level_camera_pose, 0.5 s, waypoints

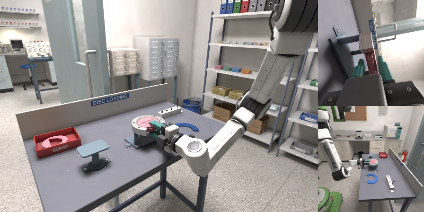R -17 357 672, -64 0 76, 0 -100 0, 34. Base. Camera 441, 1 36 93, 100 -2 0
R496589418436500576500400500034 B500500500

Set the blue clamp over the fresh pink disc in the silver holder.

R503587410436501576499400501034
